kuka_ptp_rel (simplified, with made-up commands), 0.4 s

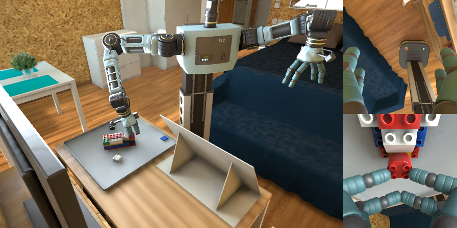R joints 75 111 -118 112 -82 50 -9, 225 -450 53, 0 27 -96, -100 0 0, 20, tips 19 -18 108, 19 18 108, -19 7 109, -19 -5 109. L joints 119 42 -103 85 -69 98 -47, 508 215 393, 0 0 -100, 0 -100 0, 112, tips 19 66 131, 19 -66 131, -19 -66 131, -19 66 131. Torso joints 771. Base. Camera 1164 -471 733, -83 19 -52, 23 97 -2

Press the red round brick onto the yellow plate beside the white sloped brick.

R: PTP_REL {A1 -0.18, A2 -1.04, A3 -0.78, A4 -0.86, A5 0.36, A6 -1.05, A7 -0.21}
R: GRIP(5.1)
R: SET_thumb({thumb_x 0.0, thumb_y 3.5, thumb_z -2.3})
R: SET_index({index_x 0.0, index_y -2.6, index_z -2.4})
R: SET_middle({middle_x 0.0, middle_y -5.0, middle_z -3.3})
R: SET_ring({ring_x 0.0, ring_y 4.5, ring_z -3.7})
L: PTP_REL {A1 -0.04, A2 -0.24, A3 0.00, A4 -0.27, A5 0.02, A6 0.04, A7 -0.04}
